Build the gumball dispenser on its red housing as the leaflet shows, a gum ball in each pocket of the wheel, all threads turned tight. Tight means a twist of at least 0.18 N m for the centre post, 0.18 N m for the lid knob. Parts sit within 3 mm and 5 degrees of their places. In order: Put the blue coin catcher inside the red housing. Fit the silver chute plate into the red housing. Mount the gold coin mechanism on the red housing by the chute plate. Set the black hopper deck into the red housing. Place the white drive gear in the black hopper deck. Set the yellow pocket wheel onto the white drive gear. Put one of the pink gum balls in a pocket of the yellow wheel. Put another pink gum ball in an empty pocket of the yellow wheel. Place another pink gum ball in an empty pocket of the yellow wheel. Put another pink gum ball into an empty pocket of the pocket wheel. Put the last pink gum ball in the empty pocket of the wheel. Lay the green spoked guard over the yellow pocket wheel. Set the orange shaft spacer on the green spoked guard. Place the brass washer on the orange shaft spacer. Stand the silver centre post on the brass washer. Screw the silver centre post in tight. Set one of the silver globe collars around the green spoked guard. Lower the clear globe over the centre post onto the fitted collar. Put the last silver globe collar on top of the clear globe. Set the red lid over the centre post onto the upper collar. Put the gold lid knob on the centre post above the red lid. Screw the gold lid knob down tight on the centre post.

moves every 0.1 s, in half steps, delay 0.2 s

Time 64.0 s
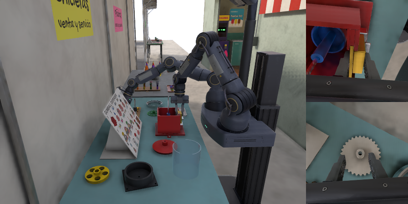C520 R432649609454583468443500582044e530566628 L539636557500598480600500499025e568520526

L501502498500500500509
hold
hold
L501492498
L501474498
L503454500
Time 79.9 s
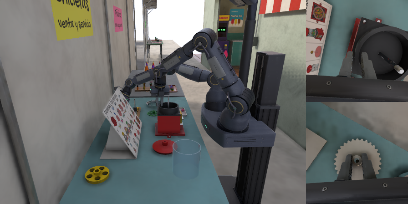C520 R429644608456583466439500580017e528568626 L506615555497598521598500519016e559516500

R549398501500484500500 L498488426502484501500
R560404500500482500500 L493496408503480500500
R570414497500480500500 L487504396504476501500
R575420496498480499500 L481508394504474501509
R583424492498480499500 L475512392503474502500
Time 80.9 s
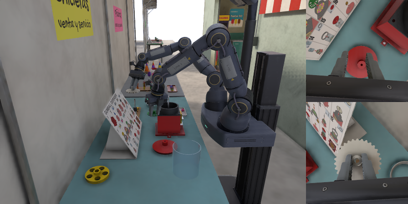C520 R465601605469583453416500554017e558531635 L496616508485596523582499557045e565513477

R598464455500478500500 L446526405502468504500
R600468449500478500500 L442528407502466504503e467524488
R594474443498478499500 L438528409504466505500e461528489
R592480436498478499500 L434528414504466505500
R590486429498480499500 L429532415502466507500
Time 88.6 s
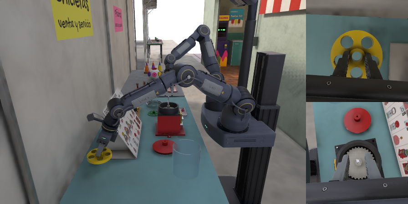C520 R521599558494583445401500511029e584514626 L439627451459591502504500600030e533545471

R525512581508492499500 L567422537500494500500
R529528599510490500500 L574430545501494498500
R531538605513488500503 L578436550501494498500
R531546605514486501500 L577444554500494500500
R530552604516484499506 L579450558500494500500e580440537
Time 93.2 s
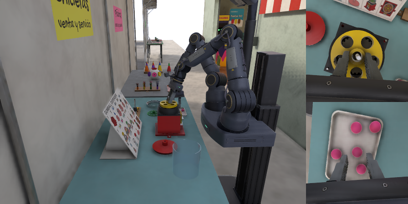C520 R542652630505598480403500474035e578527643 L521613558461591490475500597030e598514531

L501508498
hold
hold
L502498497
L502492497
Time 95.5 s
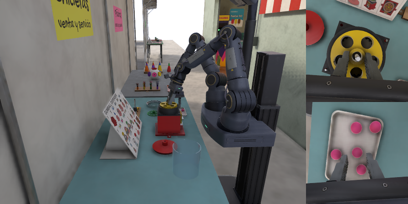C520 R543653629505598480403500474035e576528644 L521616558461591489475501597030e597516533

R502516497 L501518498
hold
hold
R501502498501500498484 L503502500500500500500
hold
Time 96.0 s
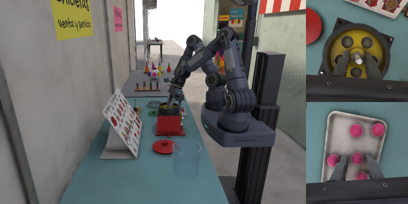C520 R543658628505598480403500474035e573530645 L521621558461591490475500597030e596517535

R500500500500500500500
R500500500
hold
hold
hold
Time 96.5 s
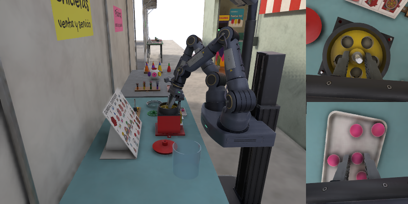C520 R543658628506598480403500474023e573530645 L521621558461591490475500597030e596517535

R501502498500500500496
hold
hold
L501502498500500500512
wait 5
R501494498 L498492499
R501478498 L498476499
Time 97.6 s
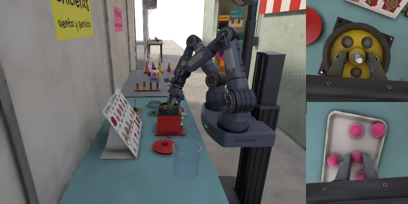C520 R543658628506598480403500474022e573530645 L521621558461591490475500597042e596517535

R499458494502504501500 L501456498
R498440489502508501500 L503438500
R491422476503514500500 L502424497e524478461
R484412461504518501500 L502420494500502500500e521478458
R482410444504522501500 L501428478501506498500e515474446
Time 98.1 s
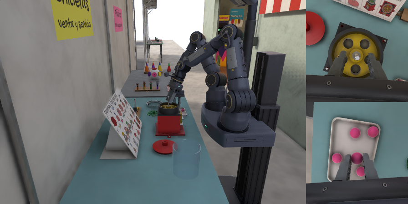C520 R542645626504598481402500480022e581522638 L521608558461591490475500597042e599513528

R479412435504524501500 L503442452501510498500
R475416427506526499500 L504458424500514497500
R472422420506528499500 L507474403501516496500
R471430419506528499500 L507490393501518496500
R472432417506530499500 L508500389499520494500
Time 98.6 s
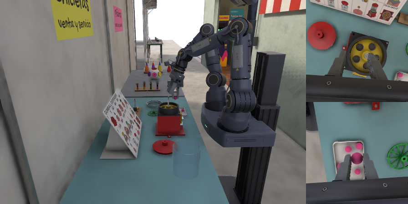C520 R536622609500599486400500502022e592511625 L522593544462592495485500599042e602505507

R471434414506530499500 L507506390499522494496
R470440413506530499500 L507510390499522494500
R469446410506530499500 L507514390499522494494
R467448406506530499500 L508518392499524494500
R467452406507530498500 L507520393499524494500
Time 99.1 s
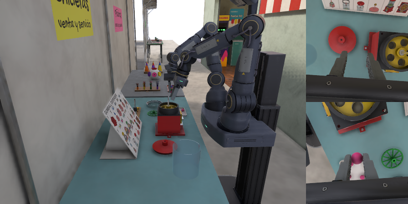C520 R528604586498600492404500529022e591510622 L523594514467594502505500600036e602504476

R468456402505530496500 L507524390498524493500
R468470402504526498500e417516474 L507526393498524493500e517534416
R467482403504524498500 L509528394498524496500e520536423
R471504411504522498500 L508532392496526495497e520536433
R480528436501518498500 L507534393496524495497e516532447
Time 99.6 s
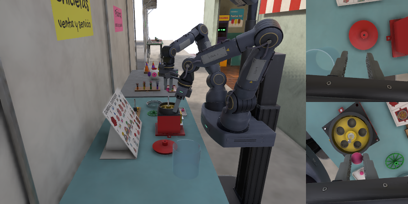C520 R519594560499600498414500551022e571514616 L525600486473596509528499596036e606513451

R487558463501512498500 L505536396496522495500e511532451
R496582485500508500500 L506538395496522495500e508536449
R501594498500504500500 L503542398496522495500e504542444
R502592501500502500500 L505550399495520496500e501550441
R500572500 L503556412497516498500e498550446
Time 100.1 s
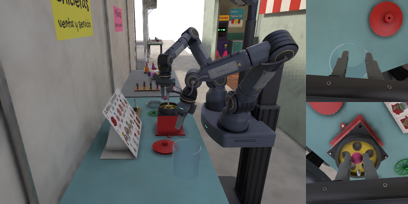C520 R516610551500600500420500560022e557519608 L526610458480597512548499588033e609523436

R502552501 L501560428497514498500
R500530503 L499554454497510498500
L498546479498506499500
L498530496
R502500501
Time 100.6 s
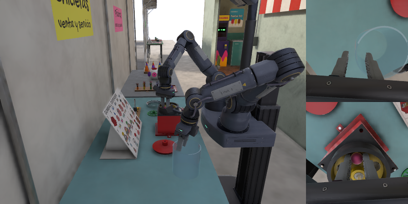C520 R516622551501600500420500560022e552522606 L526624442483598513557499582033e607535424

L502502501
hold
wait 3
L500502503
hold
hold
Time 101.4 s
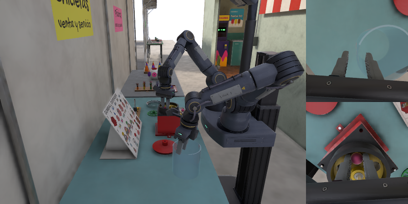C520 R516622551500600500420500560022e552522606 L526626442483598513557499582033e606536423

hold
R502502501500500500510
R502502501500500500507
hold
hold
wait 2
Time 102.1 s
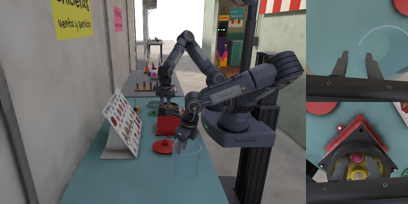C520 R516622551501600500420500560032e552522606 L526626442483598513557499582033e606536423

R502492501
R502476501
R502456501
R503436500
R502424504500502500500
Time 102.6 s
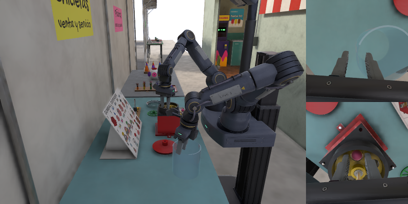C520 R516617551500600500420500560029e554521607 L526626442483598513557499582033e606536423

R503422510500508500500
R509434529500512500500
R517450557500514500500
R523474584500516500500
R526492599500520500500
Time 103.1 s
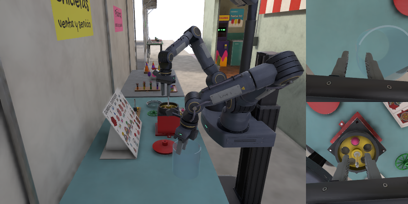C520 R517598557500600500425500566029e566515612 L526626442483598513557499582033e606536423

R529508606500522500503
R530518604500522500500 L502500501
R528526603501524498505
R528532600501524498500
R528540600500526500506
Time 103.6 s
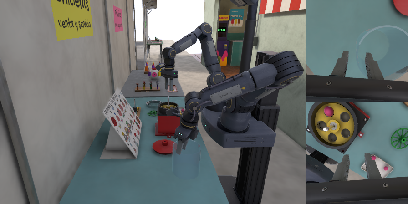C520 R524600583500600500439500579029e586511620 L526625442483598513557499582033e606536423

R526544599502526501500 L502502501
R526548596502526501500
R525552593500524500500
R525556591500524500500
R523562587501524498500
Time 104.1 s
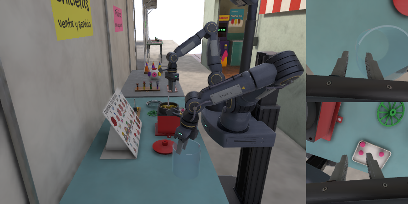C520 R531612609500600499459501591035e595510621 L526626442483598513557499582033e606536423

R524570582501524498500
R520574577502522501500
R519582571502522501500
R516590562502520501500
R513590547500518500500
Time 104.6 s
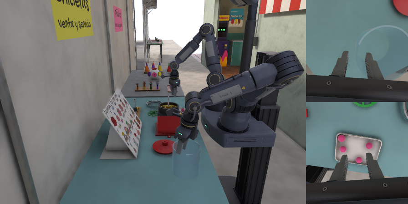C520 R537630630500600500479501598035e588513626 L526626442483598513557499582033e606536423

R510584530500516500500e444538538
R505570516502510501500e453534530
R502554507502506501500e463526520
R500530503
R500512500
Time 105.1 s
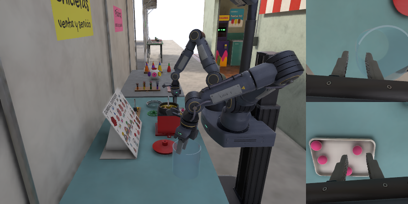C520 R539650637500600500491500600035e574522635 L526626442483598513557499582033e606536423

hold
hold
hold
R502516501
R502532501
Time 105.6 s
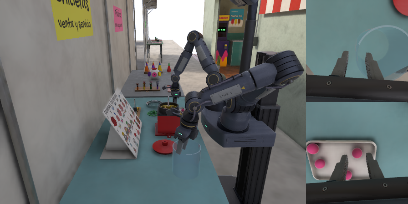C520 R539651637500600500491500600035e573523635 L526626442483598513557499582033e606536423

R500536500
R500528500
R502518501
hold
R501502498
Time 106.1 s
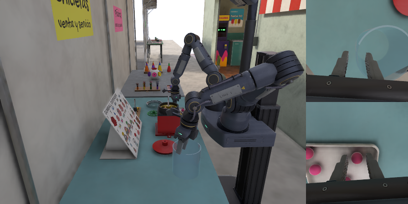C520 R539658637500600500491500600035e567527637 L526626442483598513557499582033e606536423

R501500498500500500485
hold
hold
hold
hold
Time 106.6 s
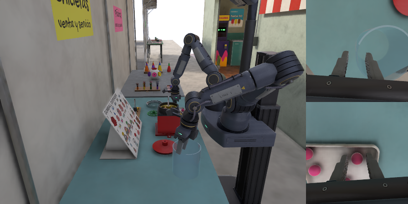C520 R539658637500600500491500600033e567527637 L526626442483598513557499582033e606536423

R502502501500500500495
hold
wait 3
R500486500
R500468497
R500448490500498500500
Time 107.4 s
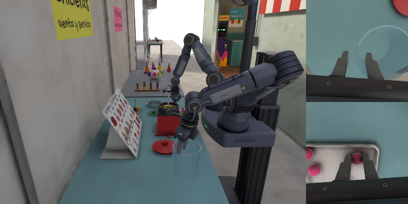C520 R539657637500600500491500600022e568526637 L526626442483598513557499582033e606536423

R500432480
R495422459500496500500
R494418438500494500500
R491422421500492500500
R491430414498492499500
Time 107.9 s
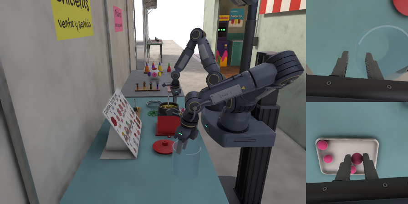C520 R538640631500600500489500599022e582515628 L526626442483598513557499582033e606536423

R491436408498492499500
R491442404498492499500
R489446400500492500500
R487450396500492500500
R487456396497492500500
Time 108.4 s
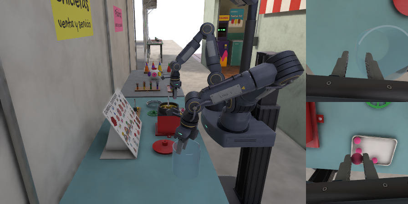C520 R535622607500600500482500598022e591510622 L526626442483598513557499582033e606535423

R487460393497492500500
R488464392498492499500
R488470392498492499500
R489480397500494500500
R490490406499496502500
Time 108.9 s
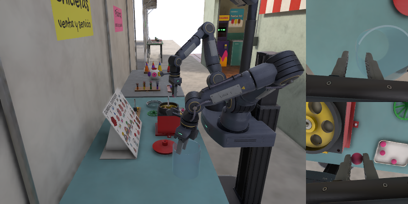C520 R532610579500600500474500597022e583510618 L526626442483598513557499582033e606535423

R493508432499496502500
R496526462
R499548482e457516491
R501560496e459518495
R502556501498500499500e466514492
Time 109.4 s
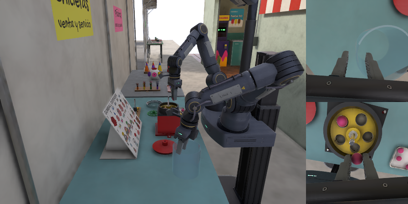C520 R530611561500600500471500596022e571513612 L526626442483598513557499582033e606536423

R500540503
R502522501
hold
R502502501
hold
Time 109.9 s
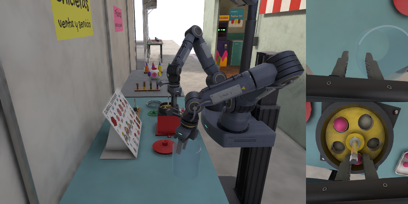C520 R530622560500600500471500596022e565515611 L526626442483598513557499582033e606536423

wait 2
R500500500500500500510
R500500500500500500507
R502502501
hold
R502502501
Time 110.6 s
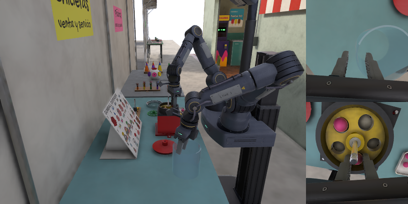C520 R530622560500600500471500596032e565515611 L526626442483598513557499582033e606536423

hold
R502492501
R502478501
R502466504
R503462510500502500500
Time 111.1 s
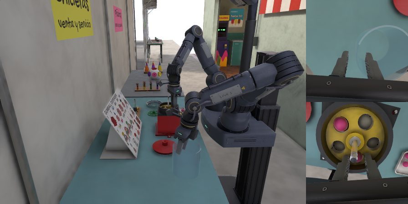C520 R530619561500600500471500596029e566514611 L526626442483598513557499582033e606536423

R510468527500504500500
R519482551500506500500
R527498575500508500500
R532512591500510500500
R535520601500512500503
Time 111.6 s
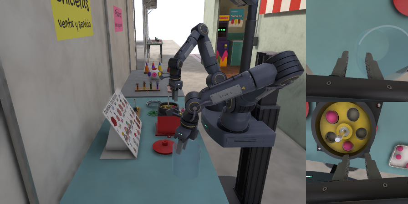C520 R533613570500600500475500597029e579511617 L526626442483598513557499582033e606536423

R535526601500514500500
R533532599500514500506
R533536597503514500500
R535542598503516500500
R533546597500516500500
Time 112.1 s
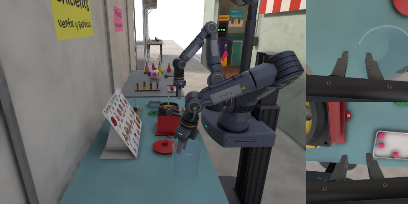C520 R542620596500600499487501599035e595509620 L526626442483598513557499582033e606536423

R531548593500516500500
R531554593502514501500
R530560587503514500500
R528568580501514498500
R523572567500512500500
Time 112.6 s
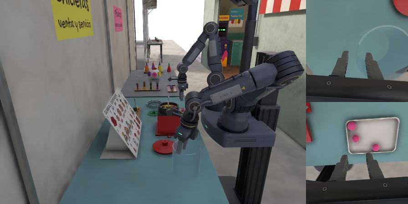C520 R550633621500600500501500600035e594510623 L526626442483598513557499582033e606536423

R518574550502508501500
R510564530502506501500
R503550512
R502532504
hold
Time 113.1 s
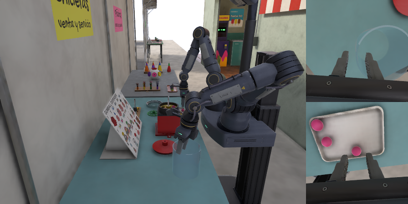C520 R554650632500600499508501600035e579517631 L526626442483598513557499582033e606536423

hold
hold
R500502500
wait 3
R500504500
hold
hold
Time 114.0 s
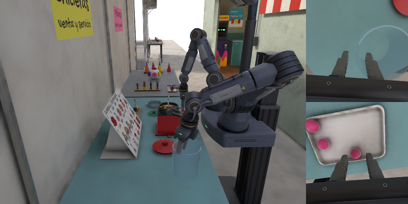C520 R554651632500600500508500600035e577519632 L526626442483598513557499582033e606536423

hold
R502516497
R502530494
R502534494
R501528498
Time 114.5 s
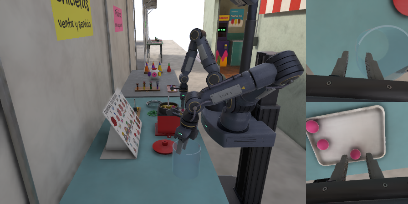C520 R554653632500600500508500600035e573520632 L526626442483598513557499582033e606536423

R503518500
hold
hold
R500502500500500500485
hold
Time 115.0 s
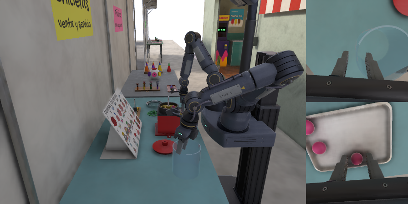C520 R554658631500600500508500600035e568523632 L526626442483598513557499582033e606536423

hold
hold
R500500500500500500496
hold
hold
